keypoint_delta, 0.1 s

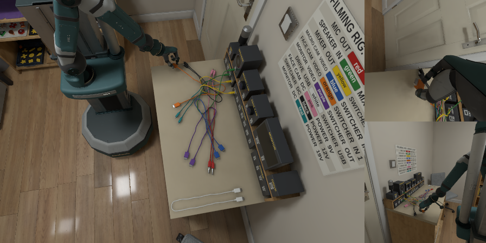R -6 946 722, 32 90 -30, 69 0 72, 7, tips 15 31 124, 16 63 125, 7 45 63. Base. Camera 996, 3 92 38, 100 -4 0

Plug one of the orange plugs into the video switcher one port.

R492500495506500506496500496t501510498i501489497m500500500 B500500500
